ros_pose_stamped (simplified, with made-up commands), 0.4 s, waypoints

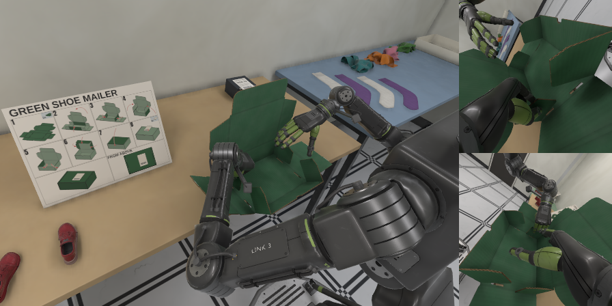R 419 -101 921, 2 21 -98, 14 97 21, 80, tips 68 38 115, 29 131 110, 5 135 117, -16 125 114, -33 109 99. L 463 123 837, 34 1 -94, -2 100 0, 0, tips 16 -40 123, 17 -51 125, 6 -45 63, -10 -43 56, -22 -42 51. Base. Camera -10 579 1516, 57 -49 -66, -57 -81 12
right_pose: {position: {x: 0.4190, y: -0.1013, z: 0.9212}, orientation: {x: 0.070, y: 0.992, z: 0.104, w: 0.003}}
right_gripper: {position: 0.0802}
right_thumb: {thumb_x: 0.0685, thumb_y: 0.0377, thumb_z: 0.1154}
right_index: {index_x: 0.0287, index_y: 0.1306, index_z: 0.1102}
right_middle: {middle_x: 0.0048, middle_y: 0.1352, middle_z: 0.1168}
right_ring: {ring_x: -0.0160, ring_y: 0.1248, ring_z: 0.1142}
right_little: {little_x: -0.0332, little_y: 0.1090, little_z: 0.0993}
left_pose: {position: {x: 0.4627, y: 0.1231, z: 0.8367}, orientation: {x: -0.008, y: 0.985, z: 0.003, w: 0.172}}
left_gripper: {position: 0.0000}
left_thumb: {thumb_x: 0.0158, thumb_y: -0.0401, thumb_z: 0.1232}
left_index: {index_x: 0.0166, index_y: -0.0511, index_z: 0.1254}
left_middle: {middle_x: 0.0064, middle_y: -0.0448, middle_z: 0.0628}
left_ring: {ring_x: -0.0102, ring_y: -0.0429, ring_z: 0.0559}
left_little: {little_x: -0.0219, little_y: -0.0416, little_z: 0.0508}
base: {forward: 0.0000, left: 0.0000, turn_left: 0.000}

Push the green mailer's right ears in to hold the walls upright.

right_pose: {position: {x: 0.4193, y: -0.1013, z: 0.9211}, orientation: {x: 0.069, y: 0.992, z: 0.104, w: 0.003}}
right_gripper: {position: 0.0493}
right_thumb: {thumb_x: 0.0690, thumb_y: 0.0879, thumb_z: 0.0865}
right_index: {index_x: 0.0347, index_y: 0.1462, index_z: 0.0929}
right_middle: {middle_x: 0.0058, middle_y: 0.1572, middle_z: 0.0978}
right_ring: {ring_x: -0.0231, ring_y: 0.1476, ring_z: 0.0930}
right_little: {little_x: -0.0496, little_y: 0.1233, little_z: 0.0834}
left_pose: {position: {x: 0.4638, y: 0.1239, z: 0.8311}, orientation: {x: -0.007, y: 0.986, z: 0.005, w: 0.167}}
left_thumb: {thumb_x: 0.0199, thumb_y: -0.0761, thumb_z: 0.1031}
left_index: {index_x: 0.0267, index_y: -0.0081, index_z: 0.0944}
left_middle: {middle_x: 0.0064, middle_y: -0.0447, middle_z: 0.0632}
left_ring: {ring_x: -0.0106, ring_y: -0.0424, ring_z: 0.0556}
left_little: {little_x: -0.0215, little_y: -0.0416, little_z: 0.0507}
